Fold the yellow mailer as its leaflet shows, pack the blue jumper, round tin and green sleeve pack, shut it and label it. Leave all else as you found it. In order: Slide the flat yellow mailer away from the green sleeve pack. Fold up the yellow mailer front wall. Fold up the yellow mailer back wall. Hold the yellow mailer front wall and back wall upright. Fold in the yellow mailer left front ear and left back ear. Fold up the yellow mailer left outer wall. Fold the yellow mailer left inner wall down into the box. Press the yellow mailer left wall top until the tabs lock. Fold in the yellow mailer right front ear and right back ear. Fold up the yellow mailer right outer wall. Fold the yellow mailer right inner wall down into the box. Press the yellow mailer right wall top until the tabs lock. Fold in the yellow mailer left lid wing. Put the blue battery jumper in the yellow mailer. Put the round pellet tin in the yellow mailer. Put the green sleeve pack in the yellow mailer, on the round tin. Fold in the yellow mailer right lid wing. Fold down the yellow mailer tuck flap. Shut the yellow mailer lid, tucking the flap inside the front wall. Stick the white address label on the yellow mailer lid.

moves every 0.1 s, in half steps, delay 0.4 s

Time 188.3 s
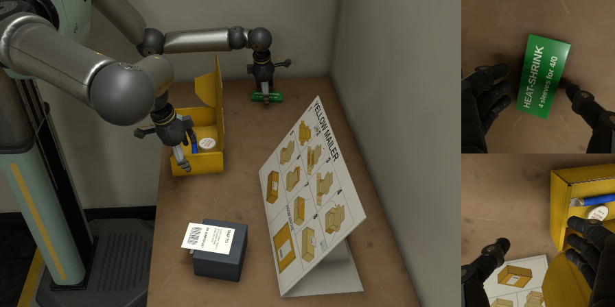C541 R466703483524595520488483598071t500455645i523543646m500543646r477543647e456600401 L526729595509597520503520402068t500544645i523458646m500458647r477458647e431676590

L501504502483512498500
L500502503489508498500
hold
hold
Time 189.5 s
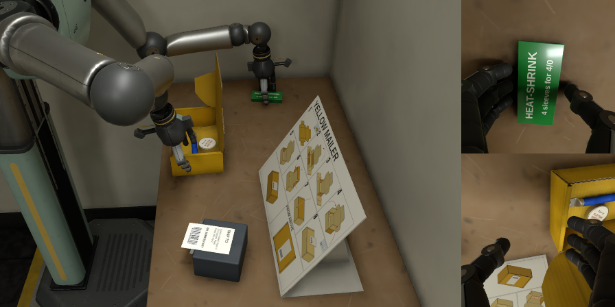C541 R466703483524595520488483598071t500455645i523543646m500543646r477543647e456600401 L527732596510600499489500401062t500541645i523462646m500462647r477460646e433676584

Lt500495500i500505500m500505500r500505500
Lt500498500i500505500m500505500r500505500
Lt500501500i500499500m500500499r500505500
Li500499500r500505500
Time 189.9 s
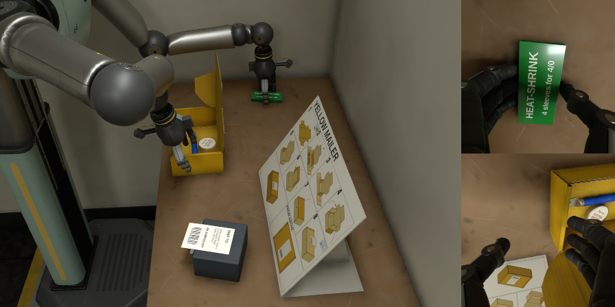C541 R466703483524595520488483598071t500455645i523543646m500543646r477543647e456600401 L527732596508600500490501400051t500536645i523467646m500467647r477465646e434675584

Lt500498500i500501500m500501500r500499500
Lt500493499i500504500m500504500r500501500
Lt500490498i500505499m500506499r500503499
Lt500489498i500506499m500506499r500505499
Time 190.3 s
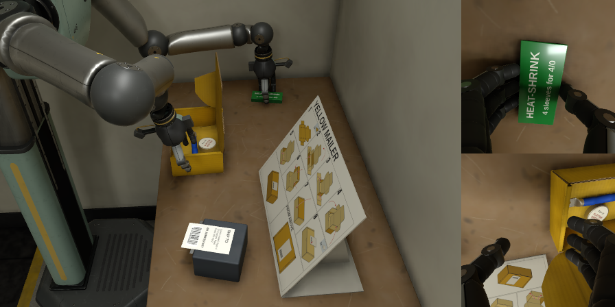C541 R466703483524595520488483598071t500455645i523543646m500543646r477543647e456600401 L527732596508600500490501400048t500535645i523470647m500470647r477469646e434675584

hold
Lm500506499
Lt500490498
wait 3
L500500500
hold
L500500500
hold
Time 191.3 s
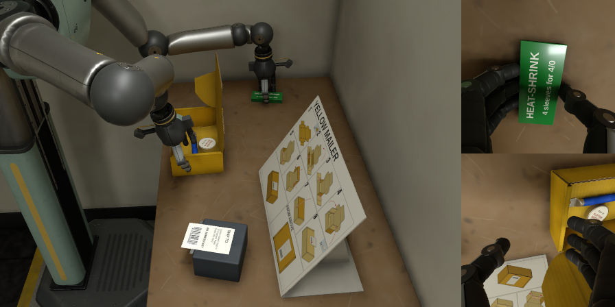C541 R466703483524595520488483598071t500455645i523543646m500543646r477543647e456600401 L527733596508600500490501400045t500533645i523471647m500471646r477470646e434675584

hold
L498480501
L496460501500500497500
L489450498502498489500
L479450499501496482500
L473448498501496474500
L469446499500496470500
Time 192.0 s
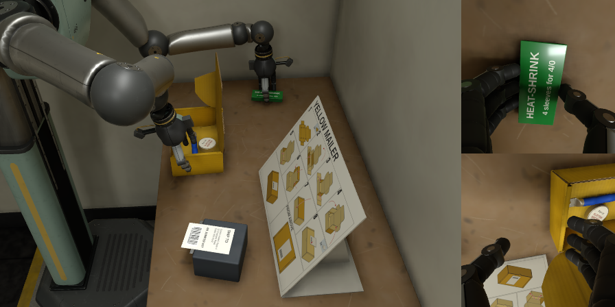C541 R467703483524595520488483598071t500455645i523543646m500543646r477543647e456600401 L527730596508600500490501400045t500533645i523471647m500471646r477470646e435675584

L466448495500494470500
L469448496503494470500
L469448496503494470500
L472452496501496472500
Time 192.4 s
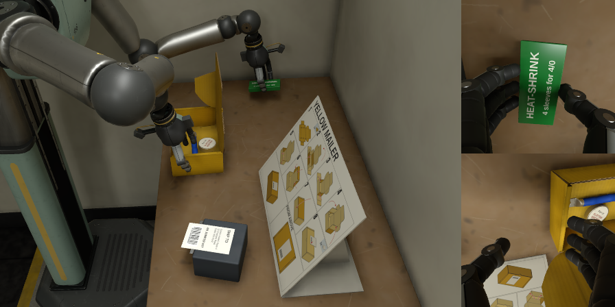C541 R466703483524595520488483598071t500455645i523543646m500543646r477543647e456600401 L523719595524597501493503400045t500533645i523471647m500471646r477470646e426680579

L483472498499498483500
L494490499
hold
L498500501500500500500
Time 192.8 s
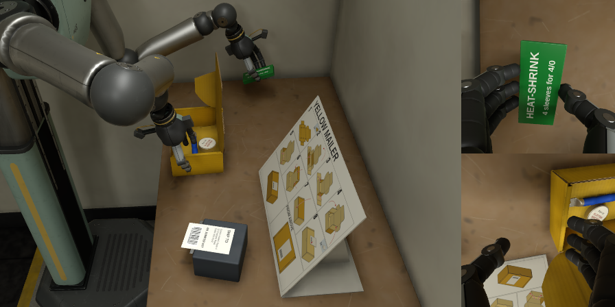C541 R466703483524595520488483598071t500455645i523543646m500543646r477543647e456600401 L517707594545589504498506400045t500533645i523471647m500471646r477470646e412686575

hold
hold
B494496503
B484490507
